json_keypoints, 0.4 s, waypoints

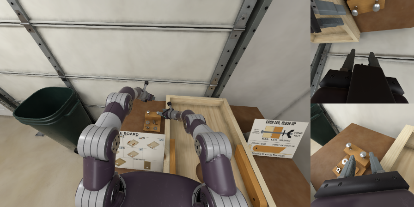R 666 13 148, 58 59 -56, 71 -70 0, 43. L 696 106 286, 62 -28 -73, 42 91 1, 43. Base. Camera 25 8 933, 68 6 -73, 9 -100 0
{"right": {"points": [595.8, -57.4, 215.5, 643.3, 35.1, 148.0, 687.9, -8.8, 148.2]}, "left": {"points": [621.1, 139.4, 373.2, 709.1, 134.5, 285.9, 682.9, 77.4, 285.3]}, "base": [0.0, 0.0, 0.000]}

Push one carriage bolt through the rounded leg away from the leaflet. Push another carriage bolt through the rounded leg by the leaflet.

{"right": {"points": [601.2, -54.8, 211.4, 649.5, 37.4, 143.9, 693.7, -7.0, 144.0]}, "left": {"points": [600.5, 235.5, 207.0, 692.5, 187.7, 138.8, 648.5, 142.9, 139.8]}, "base": [0.1, 0.1, 0.000]}
